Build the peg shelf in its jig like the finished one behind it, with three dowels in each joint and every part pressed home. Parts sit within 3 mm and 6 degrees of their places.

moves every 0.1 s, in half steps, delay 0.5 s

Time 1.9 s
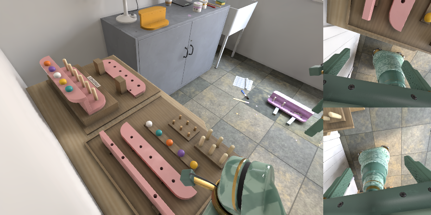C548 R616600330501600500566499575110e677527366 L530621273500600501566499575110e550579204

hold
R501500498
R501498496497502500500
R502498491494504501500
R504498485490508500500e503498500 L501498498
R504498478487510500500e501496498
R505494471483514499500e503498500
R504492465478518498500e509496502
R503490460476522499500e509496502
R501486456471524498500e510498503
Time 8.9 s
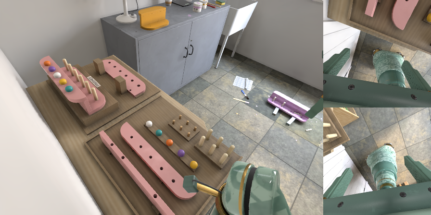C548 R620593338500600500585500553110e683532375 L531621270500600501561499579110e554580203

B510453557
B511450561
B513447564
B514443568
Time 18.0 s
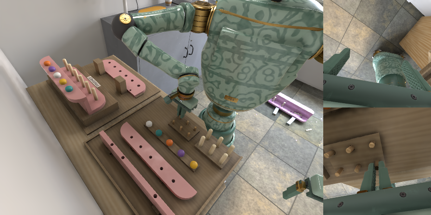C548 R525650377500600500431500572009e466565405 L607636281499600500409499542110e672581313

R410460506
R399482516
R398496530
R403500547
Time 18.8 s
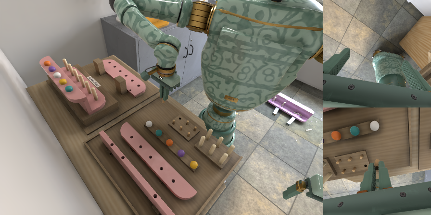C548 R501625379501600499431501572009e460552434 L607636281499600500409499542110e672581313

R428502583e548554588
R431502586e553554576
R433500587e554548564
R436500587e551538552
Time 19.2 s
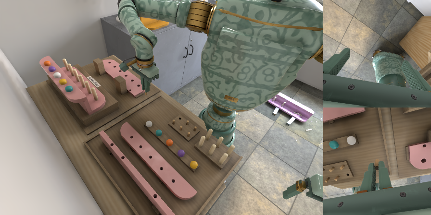C548 R482625392501600499431501572009e462562459 L607636281499600500409499542110e672581313

R434502588e551532549
R434504588e545528537
R436508589504500501500e540526531
R440524585e532532517
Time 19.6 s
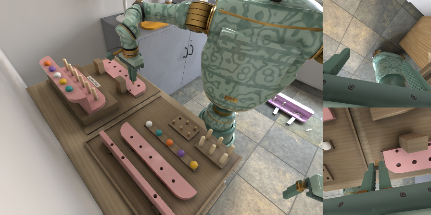C548 R467625409501600499431501572009e473575480 L607636281499600500409499542110e673582313

R444540576e531540512
R461558553e526546502
R477568533e522546497
R489558517e518540493
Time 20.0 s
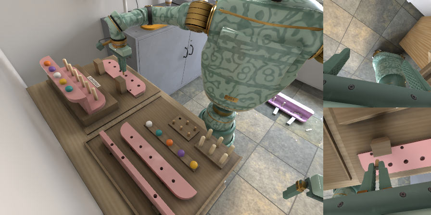C548 R453625427500600499431501572009e484583491 L607636281499600500409499542110e672581313

R497540508
R500520503
R502506501
hold
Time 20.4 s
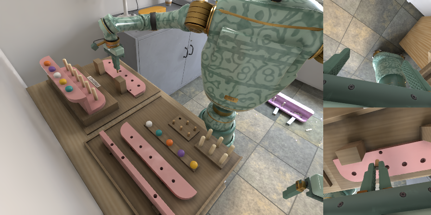C548 R442635441500600500431500572009e490591493 L607636281499600500409499542110e672581313

hold
R500512500
R500524500
R500528500e508520493
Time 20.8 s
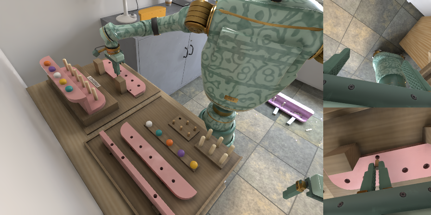C548 R441642442500600500431500572009e493597492 L607636281499600500409499542110e673581313

R500526500e509522492
R500524500e508518493
R500522500e505514494
R502528501e506516495
R500522500e506514495
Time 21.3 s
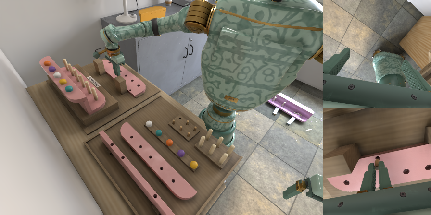C548 R441645442500600501431499572009e493598492 L607636281499600500409499542110e672581313

R502520501
hold
hold
hold
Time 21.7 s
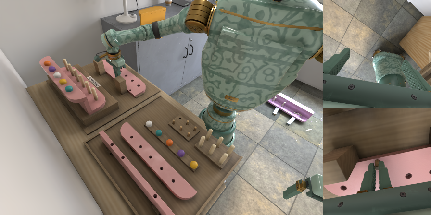C548 R441650442499600501431499572009e495602490 L607636281499600500409499542110e672581313

R502510501
R502504501500500497512
R502502501
hold
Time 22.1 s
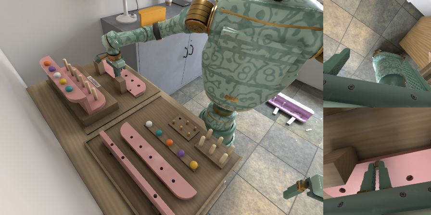C548 R441651442499600501431499572009e495603490 L608636281499600500409499542110e672581313

hold
R500494500
R500478500 L500500500
R500460500e491480508
R501440498e487470510
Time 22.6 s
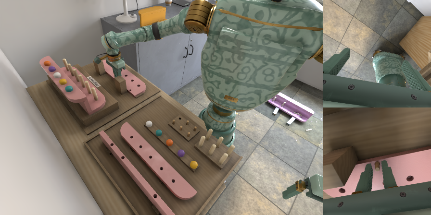C548 R441652442500600501431500572021e495602490 L607636281499600500409499542110e672581313

R506430492500500500508e481458511
R522440472e479456507
R540454448e476462499
R555472429e472466494
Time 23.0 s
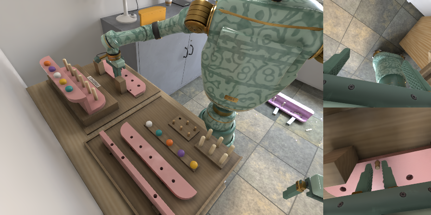C548 R441650442500600500431500572021e495601491 L607636281499600500409499542110e672581313

R562488419e465470483
R565496416e458470473
R566498412e449466461
R567498413e443448453
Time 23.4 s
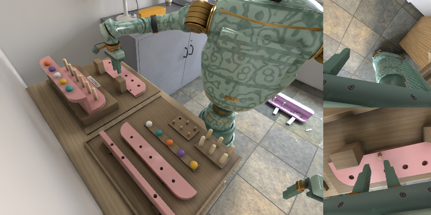C548 R444636439500600500431499572029e491593493 L607636281499600500409499542110e673581313

R566498415e437426444
R568500416e438428427
R572500414e441440409
R574500418
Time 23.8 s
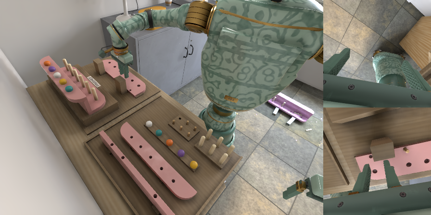C548 R457632422500600501431499572029e483586489 L607636281499600500409499542110e672581313

R577500420
R581498424
R585498429e481470384
R589498437e490476381
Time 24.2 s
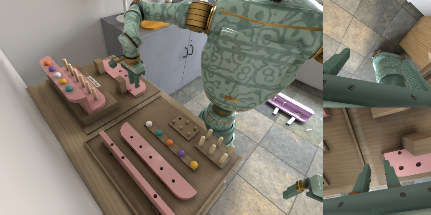C548 R471632404500600501431499572029e470572476 L607636281499600500409499542110e672581313

R593500445
R598500455496500499500
R604502464
R603512471
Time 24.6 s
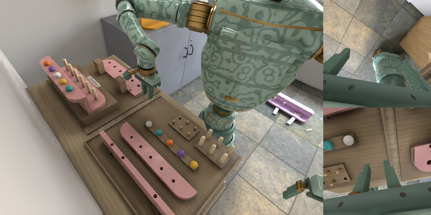C548 R488632387500600502431499572029e460561451 L607636281499600500409499542110e672581313

R598526477
R579542483
R555556487
R529552492
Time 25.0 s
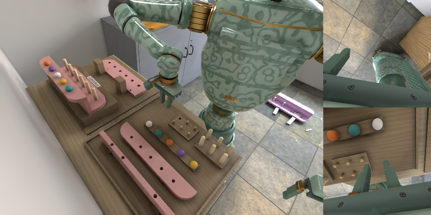C548 R509633375500600501431499572029e460556424 L607636281499600500409499542110e672581313

R511540496
R501522498
R500508500
hold
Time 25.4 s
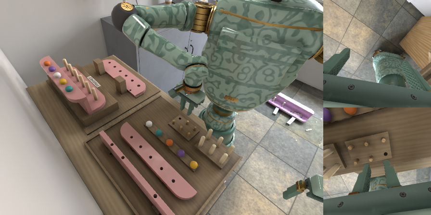C548 R529638371500600501431499572029e469557400 L607636281499600500409499542110e672581313

hold
R500510500
R500520500
R500522500
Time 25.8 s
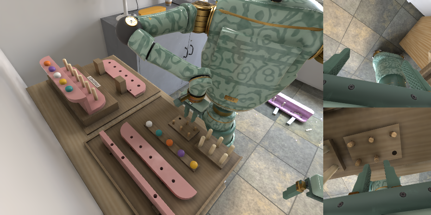C548 R533647370500600500431500572029e471563394 L607636281499600500409499542110e672581313

R500520500
R499512502
R499504502
hold
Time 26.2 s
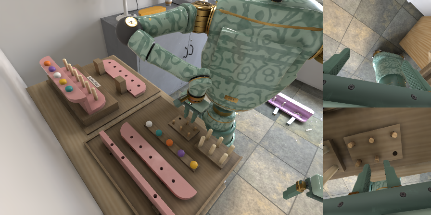C548 R533648370501600500431500572029e471564394 L607636281499600500409499542110e672581313

R502500501
R502500501500500500472
hold
hold
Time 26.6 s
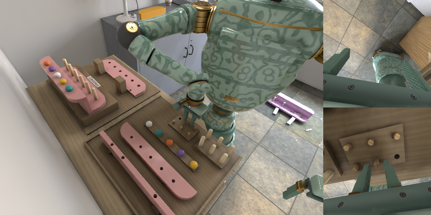C548 R533652369501600500431500572029e472567394 L607636281499600500409499542110e672581313

hold
hold
hold
R500480500
R500458500
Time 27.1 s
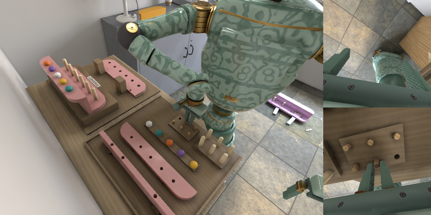C548 R533653370501600500431500572009e472568394 L607636281499600500409499542110e672581313

R493436502
R482420504
R463418509
R441424515
R420444522
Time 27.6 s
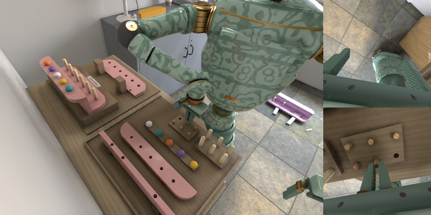C548 R533650370501600500431500572009e471566394 L607636281499600500409499542110e672581313

R406466523
R398484527
R396494533
R401500543
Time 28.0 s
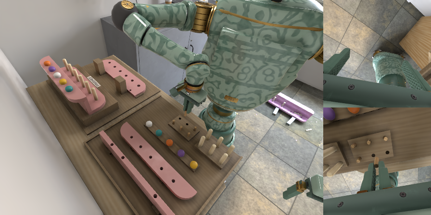C548 R527633371501600500431501572009e468555402 L607636281499600500409499542110e672581313

R406502553
R410502562
R413502567
R418500570
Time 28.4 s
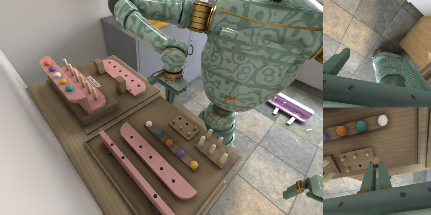C548 R507626376501600499431501572009e461553426 L607636281499600500409499542110e672581313

R421500576
R424502578
R425502581e547540577
R428502583e550544569
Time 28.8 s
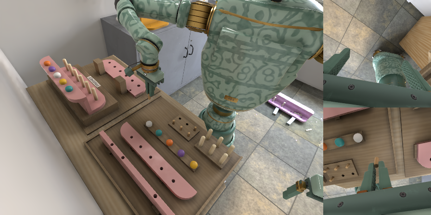C548 R487626387501600499431502572009e461560452 L607636281499600500409499542110e673581313

R430502585e549538558
R432500589e546528548
R434500588e542524540
R434502588e538524532
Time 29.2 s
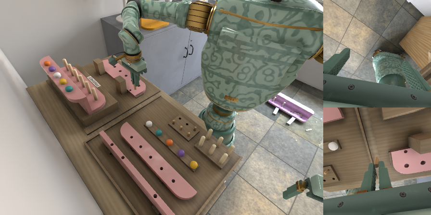C548 R470626403501600499431502572009e469569474 L607636281499600500409499542110e672581313

R433502587e532520524
R434500588e523518516
R434500588504502501500e519516512
R434502588e512518504
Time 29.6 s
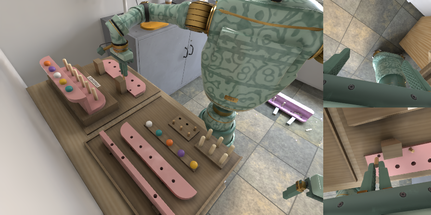C548 R455626421501600499431502572009e479578488 L607636281499600500409499542110e672582313

R434502588e506516499
R434500588502500501500e498508496
R434500588e492504491
R434502588e485508483
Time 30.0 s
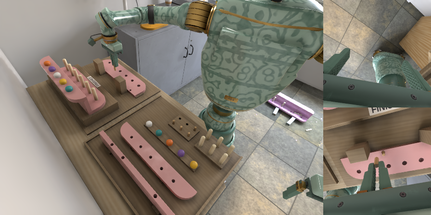C548 R441626439501600499431501572009e487583494 L607636281499600500409499542110e672582313

R436506587e480508477
R443520577e475508473
R454538563
R471558541
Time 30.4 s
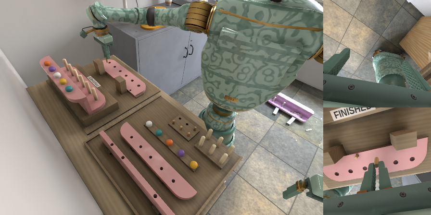C548 R426626457501600499431501572009e488585494 L607636281499600500409499542110e673582313

R487568520
R498558509
R502542504e502520494
R499520502e501514493
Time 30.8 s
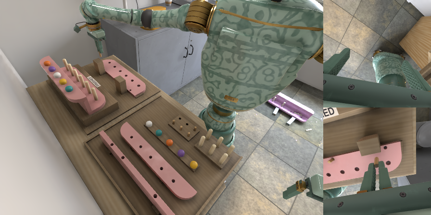C548 R413630474501600499431501573009e483587489 L607636281499600500409499542110e673581313

R499506502
hold
hold
hold
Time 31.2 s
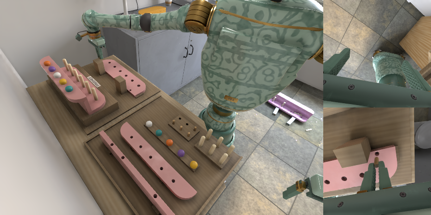C548 R410642478500600500431500573009e482590486 L607636281499600500409499542110e673582313

hold
R498510499
R497520498
R497520498
R498518499
R502518501
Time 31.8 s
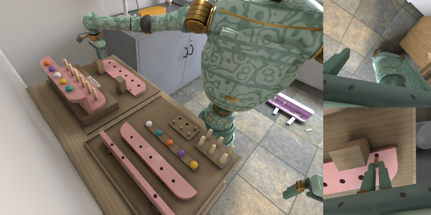C548 R410644478500600500431500573009e482592485 L607636281499600500409499542110e672582313

R502518501
R500518500
R500516500
R502518501
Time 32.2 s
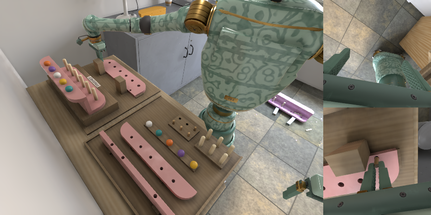C548 R409647478500600501431500573009e482593484 L607636281499600500409499542110e672582313

R502518501
hold
hold
R502510501
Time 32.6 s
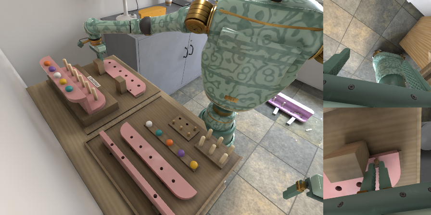C548 R409650478500600501431499573009e482594483 L607636281499600500409499542110e672581313

R502502501500500497512
hold
hold
hold
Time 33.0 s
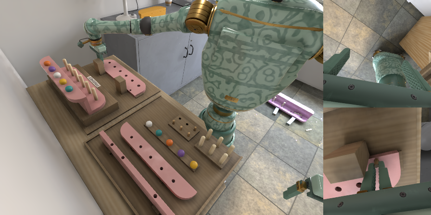C548 R409651478499600501431499573009e482594483 L608636281499600500409499542110e672582313

R500494500
R500480500
R500460500e501490506
R501440498e499486507
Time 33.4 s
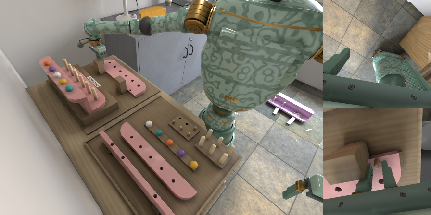C548 R409651478500600501431500573021e482594483 L607636281499600500409499542110e673582313

R505432494500500500508e501480511
R522440474e511488519
R539454452
R554472433
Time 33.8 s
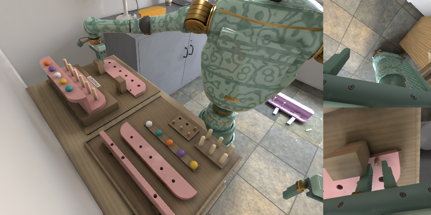C548 R410648478500600501431500573021e482593484 L607636281499600500409499542110e673582313

R564486421498500499500e526498525
R566496417e521500519
R568500416e515498514
R569502414e505492509
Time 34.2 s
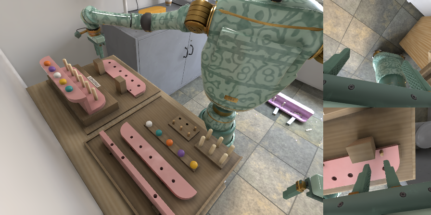C548 R413635474500600501431499573029e483590487 L607636281499600500409499542110e673581313

R569502414e499488504
R569500414e491486498
R569500414e485484493
R569502414e475482483
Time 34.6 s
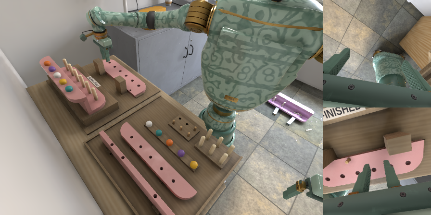C548 R426632457499600501431499572029e488589492 L607636281499600500409499542110e672581313

R566500415e470480480
R567500413e462476471
R569500414e457474461
R570500415
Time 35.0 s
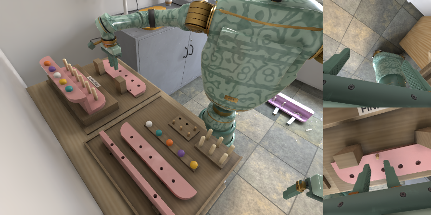C548 R441632438500600501431499572029e488587493 L607636281499600500409499542110e672581313

R570498415e446448443
R571500418e444440432
R575500419
R578500422
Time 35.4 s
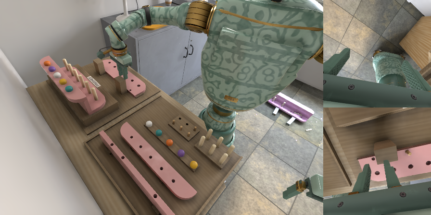C548 R456632420500600501431499572029e482582489 L607636281499600500409499542110e672581313

R580500423
R582500427
R585498429
R587498433
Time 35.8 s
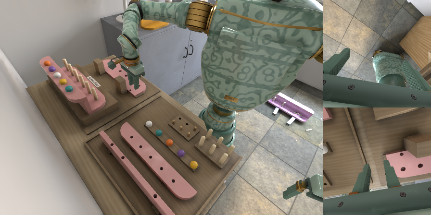C548 R471632402500600501431499572029e470572476 L607636281499600500409499542110e672581313

R590500438
R594500444e509466373
R598500449e524472374
R600500456
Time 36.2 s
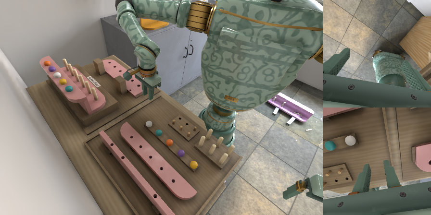C548 R489632386500600501431499572029e461562453 L607636281499600500409499542110e672581313

R603504461
R602516463
R595528465
R579544473
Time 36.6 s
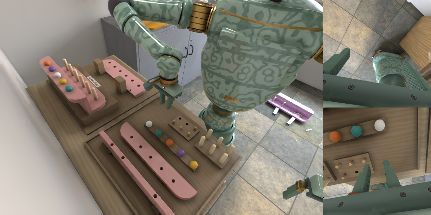C548 R509633373500600501431499572029e460555426 L607636281499600500409499542110e672582313

R557554478
R533550487
R512538494
R504522498
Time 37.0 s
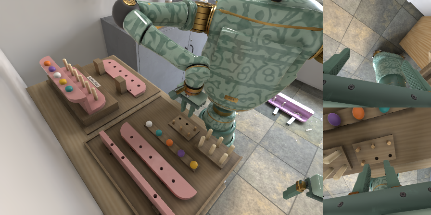C548 R530635365500600501431499572029e470552399 L607636281499600500409499542110e672581313

hold
R500500500
hold
R499500502
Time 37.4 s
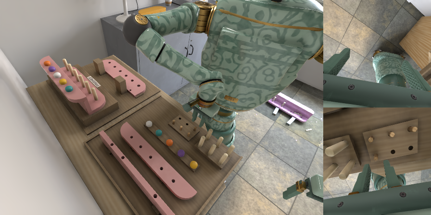C548 R541645362501600501431499572029e479558385 L607636281499600500409499542110e672581313

R499510502
R499520502
R500524500
R500520500
R500512500
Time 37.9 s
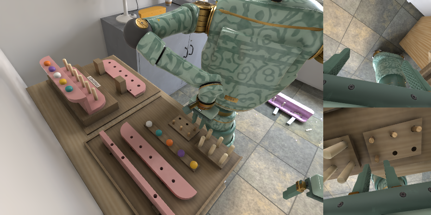C548 R541647361501600501431500572029e479561384 L607636281499600500409499542110e672581313

R500504500
hold
R500500503500500500472
hold
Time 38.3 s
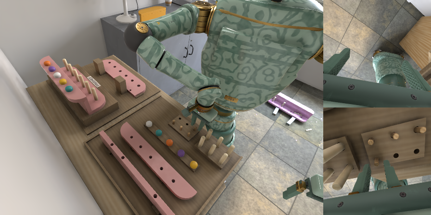C548 R541651361501600501431500572029e479563384 L607636281499600500409499542110e672581313

hold
hold
hold
hold
